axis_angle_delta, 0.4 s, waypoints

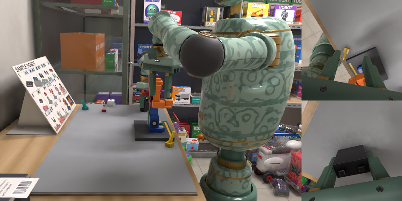R 359 -317 45, 0 0 -100, 65 76 1, 53. L 343 176 221, 0 0 -100, 79 -62 0, 44. Base. Camera 436 1020 416, -7 -97 -25, -100 6 5

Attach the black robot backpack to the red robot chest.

right position: 0.0 0.0 0.0; rotation: -0.83 0.52 -0.20 0.5; gripper: 4.3
left position: -0.2 6.9 -6.3; rotation: 0.05 0.00 -1.00 10.4
base: 0.0 0.0 0.0
